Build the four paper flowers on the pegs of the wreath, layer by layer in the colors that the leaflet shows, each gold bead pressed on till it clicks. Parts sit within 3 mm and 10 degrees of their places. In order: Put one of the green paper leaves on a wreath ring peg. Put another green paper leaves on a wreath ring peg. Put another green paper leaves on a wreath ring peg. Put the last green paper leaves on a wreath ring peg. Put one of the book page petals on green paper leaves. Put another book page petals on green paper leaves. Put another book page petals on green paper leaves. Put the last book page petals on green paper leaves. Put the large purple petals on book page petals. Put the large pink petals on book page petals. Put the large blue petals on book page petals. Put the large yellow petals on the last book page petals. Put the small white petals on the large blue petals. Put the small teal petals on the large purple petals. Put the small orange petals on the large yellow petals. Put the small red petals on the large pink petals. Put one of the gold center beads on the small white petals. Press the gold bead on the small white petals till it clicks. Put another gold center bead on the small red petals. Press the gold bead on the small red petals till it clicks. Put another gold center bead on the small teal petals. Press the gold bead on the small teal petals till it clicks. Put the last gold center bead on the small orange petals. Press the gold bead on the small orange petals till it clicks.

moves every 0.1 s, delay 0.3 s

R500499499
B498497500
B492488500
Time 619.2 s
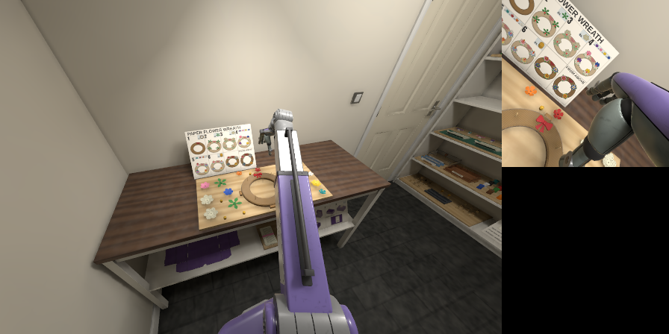C538 R520622443500600500462500592093t515490622i521603619m504605623r487605619l472601598e533580395

B485475500
B479464500
B474457500
B471453500
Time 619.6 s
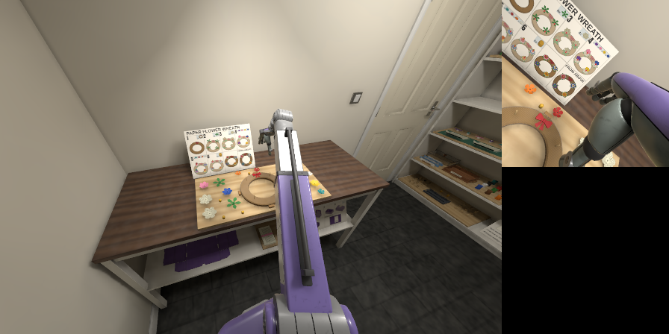C538 R526621440500600500463500593093t515490622i521603619m504605623r487605619l472601598e540579392

B470451500
B470452500
B474457500
B480466500
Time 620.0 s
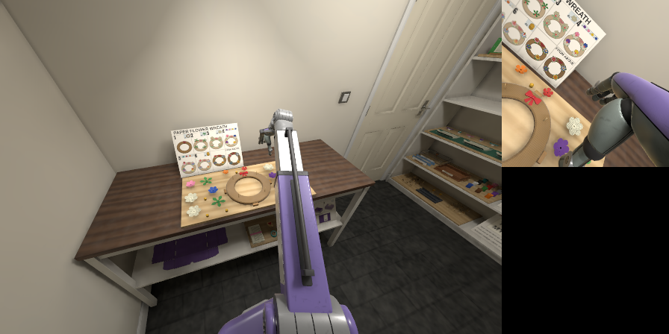C538 R524617439500600500462500592093t515490622i521603619m504605623r487605619l472601598e537576391

B486477500
B493490500
hold
R498500500
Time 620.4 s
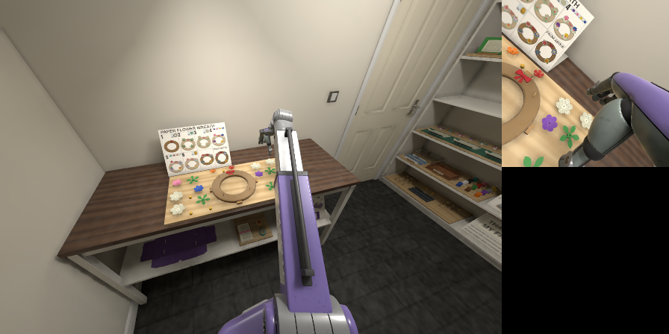C539 R519621440500600500462500593093t515490622i521603619m504605623r487605619l472601598e532579392

hold
hold
hold
hold
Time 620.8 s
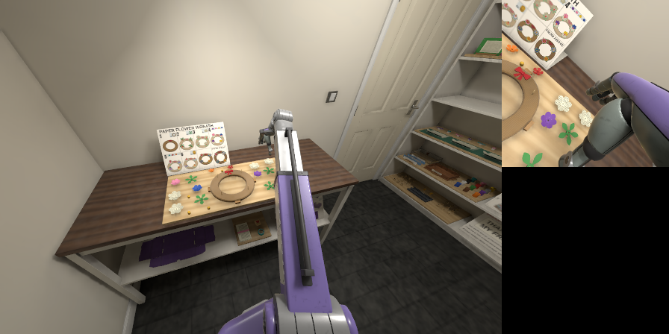C539 R517621440500600500462500593093t515490622i521603619m504605623r487605619l472601598e531579392

hold
Ri498500500m500487501r500495501l500499500
Ri496500500m500463495r500474502l501486506
Ri495500500m501441477r501442488l504458504
Rm502448467r503436465l508440486
Rm502468470r504455462l508448469
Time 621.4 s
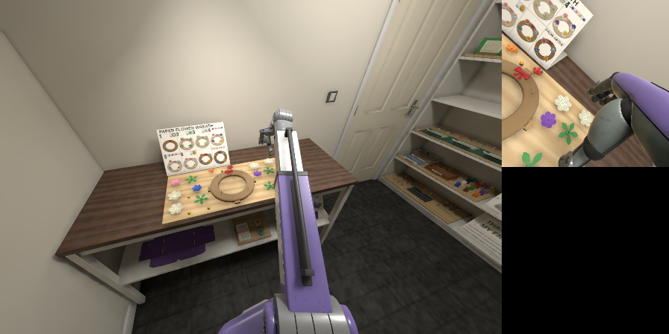C539 R517621440500600500462500593092t515490622i519603619m504590624r487597621l472598600e530579392

Ri499500500m501488483r503481469l506471471
Rm501496492r501496490l503492484
Rm500499497r500499497l502498494
R501501500t500503500i500497501r500499496l502499495
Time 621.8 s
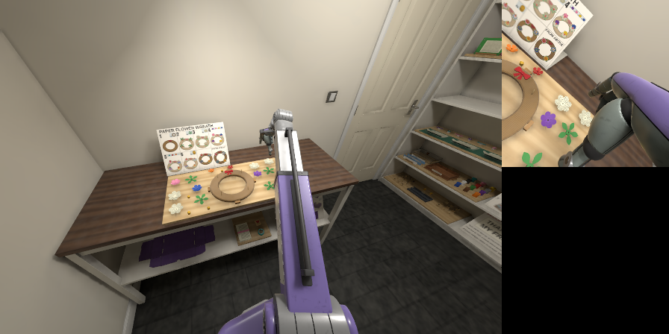C539 R517621440500600500462500593065t515490622i516603619m506538590r491533585l480535579e530579392

R503506503500502500500t500507500i500494502
R505514507500504500500t500510500i500492502
R508523512500506500500t500511500i500490502
R510531516500508500500t500510497i499491498
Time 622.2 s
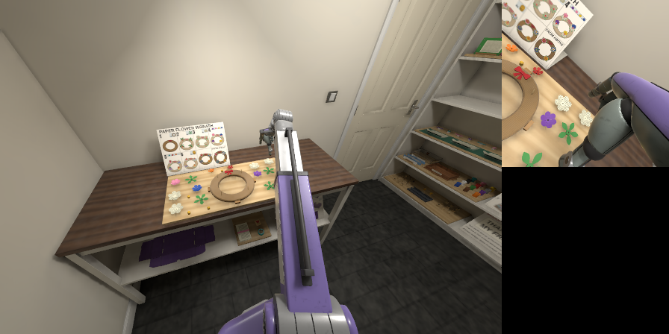C539 R517622441500600500463500593060t515493622i516601619m506537587r491531579l482532571e530580393

R512538520500510500500t500511490i499491494
R514541522501511500500t500510487i500491489
R515544523501512500500t501509488i501492488
R515544523501512500500i500496493
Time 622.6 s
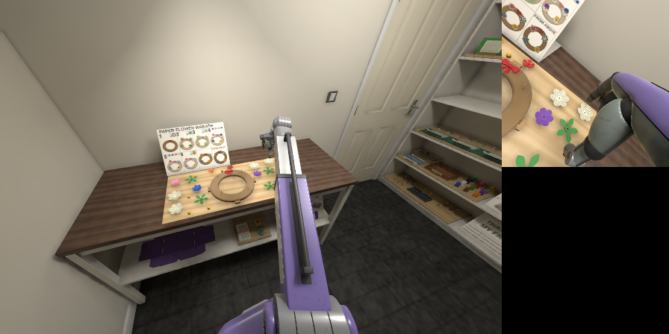C539 R521634447500600499473501596040t515507619i515588619m506537587r491531578l482532570e531590397

R514544523500512499500t500503498i500497496
R514541521500512499500t500505499i501495499m500499499r500500498
R512537519501510500500t500501499i500499498m500499500r500500499
R510529515501508500500t500502499i500499500
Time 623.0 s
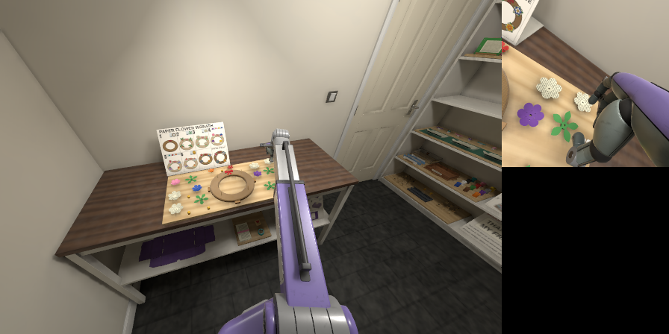C539 R526652457500600499489501599028t516516607i515581608m506537587r491531578l482532570e533606405

R507520510501506499500t500506498i500495498m500499497r500499497l501500498
R505511506501504499500t500500499i500501500m500501500r500501500l500500501
R502504502t500498500i500501498
Rr500501501
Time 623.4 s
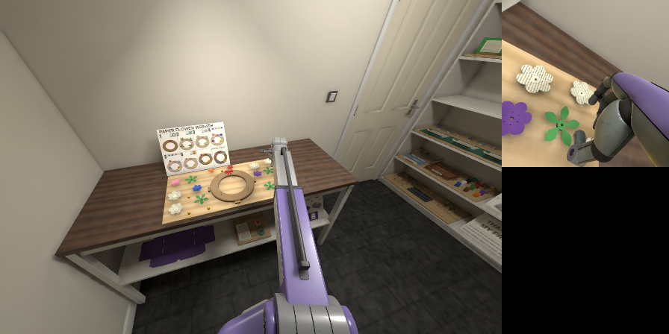C539 R530665463500600500501500600022t516519606i516578607m506535586r491531578l482532570e533616410

R500499499
hold
hold
hold
R501498499
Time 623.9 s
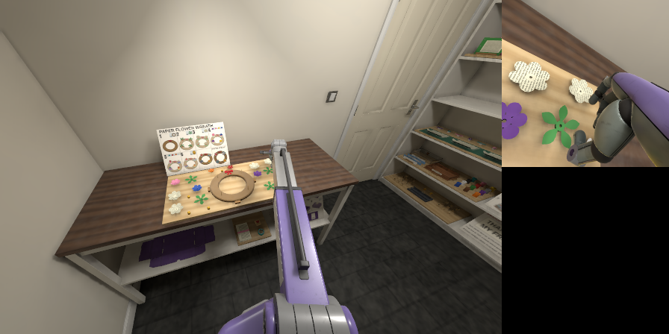C539 R531667464500600500503500600025t516517606i516579605m506537587r491532578l481532571e533618411

hold
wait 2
R501506498
R500513498
R500521498
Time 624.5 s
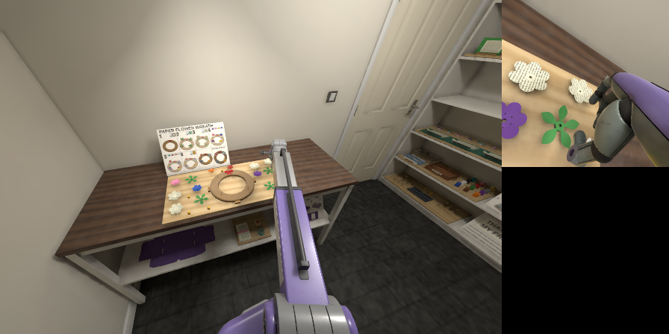C539 R531666464500600500503500600025t516517606i516579605m506537587r491532578l481532571e533618411

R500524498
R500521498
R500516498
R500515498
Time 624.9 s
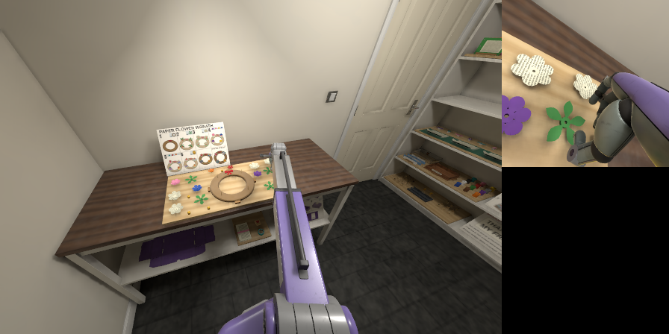C539 R531674464500600500503500600025t516517606i516579605m506537587r491532578l481532571e533624410

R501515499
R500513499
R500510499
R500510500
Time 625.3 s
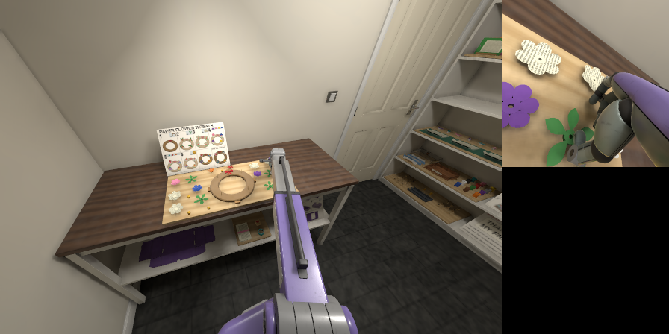C539 R531681463500600500503500600025t516517606i516579605m506537587r491532578l481532571e533630410

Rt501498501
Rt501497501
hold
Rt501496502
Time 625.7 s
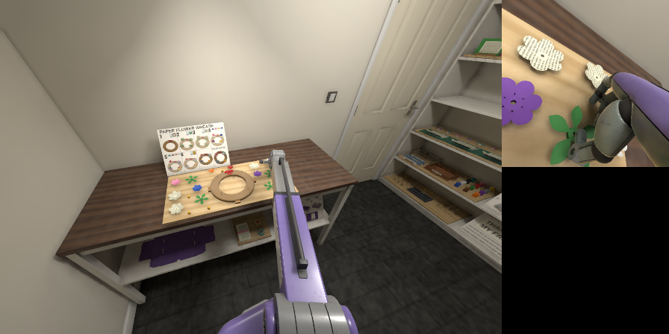C539 R534678465500600500502500600023t515519606i516579605m506537587r491532578l481532571e536628413

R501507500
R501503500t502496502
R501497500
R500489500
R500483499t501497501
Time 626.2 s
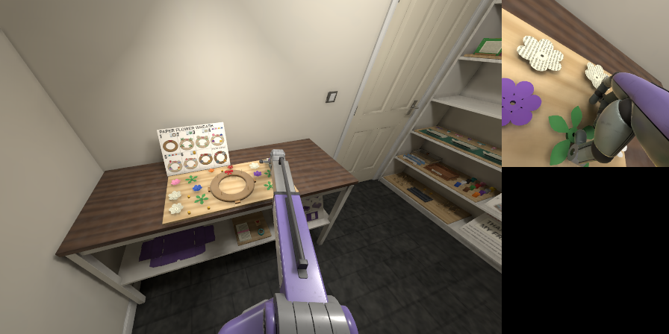C539 R534678465500600499502501600024t516518606i516579605m506537587r491532578l481532571e536627413

R500483499t499501499
R500489499
R500495499t499502499
hold
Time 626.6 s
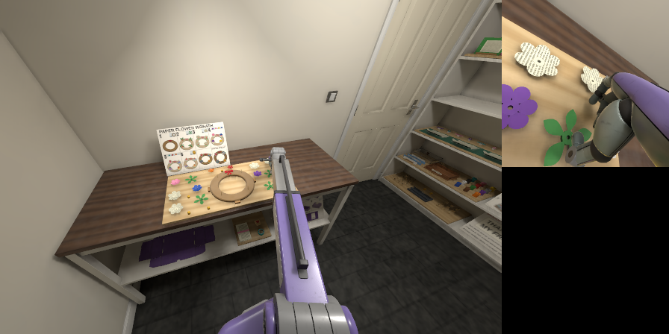C539 R531676463500600500503500600028t517515608i516579605m506537587r491532578l481532571e533626410

hold
hold
R501499496
R502499492
R502499486
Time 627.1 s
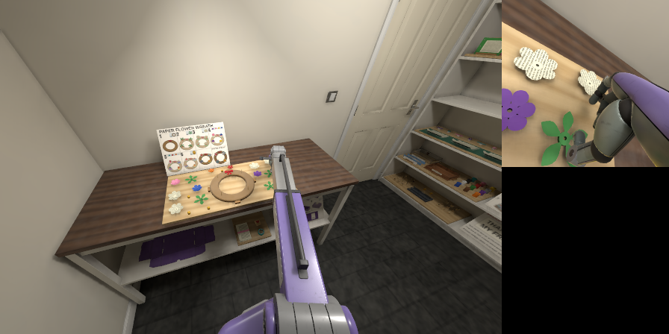C539 R531675463500600500503500600026t516517607i516579605m506537587r491532578l481532571e533625410

R502500483500501500500
R502500484
R502499489
R501499494
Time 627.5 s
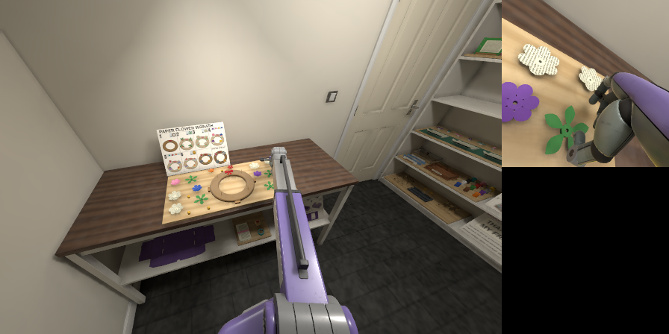C539 R531676458500600500503500600026t516517607i516579605m506537587r491532578l481532571e533625405

hold
hold
hold
R500505499
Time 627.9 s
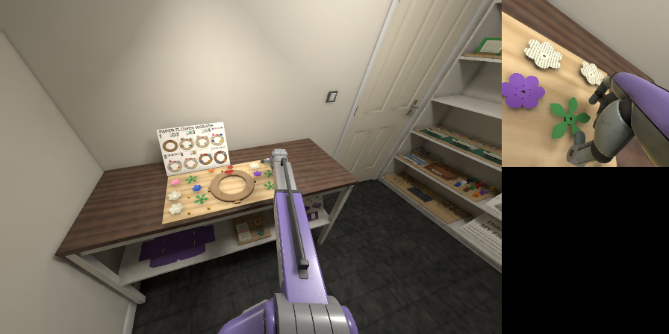C539 R532676456500600500504500600026t516517607i516579605m506537587r491532578l481532571e534625402

R500511499
R500515499
R500515500
R500513500
R500511499
